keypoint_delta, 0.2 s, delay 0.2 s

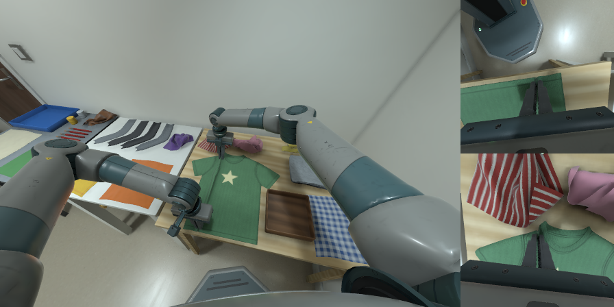R -49 647 584, 0 100 0, 98 0 -21, 5. L -125 647 212, 0 100 0, -98 0 21, 5. Base. Camera 661, 0 73 68, 100 0 0

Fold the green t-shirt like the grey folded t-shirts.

R500502500505500500496500501 L500501500504500499495500501 B500500500
